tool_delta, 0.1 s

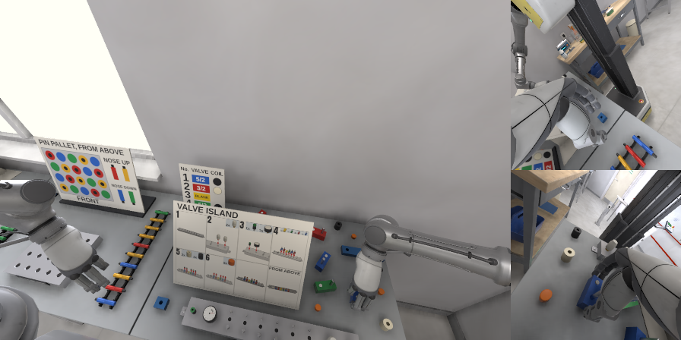R 328 737 216, 0 100 1, -46 0 -89, 62, tips 12 10 134, 26 88 136, 7 88 135, -11 43 71. L -417 567 201, 0 100 0, -85 0 53, 45, tips 14 -20 134, 26 -81 136, 6 -81 135, -11 -44 71. Base. Head 11 43. Camera 769, 0 69 73, 100 0 0

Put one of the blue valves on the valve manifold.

R500500500500500500494t500508500i500497500m500496500r500500500 L500500500500500500500t500501500i500500500m500499500r500500500 B500500500
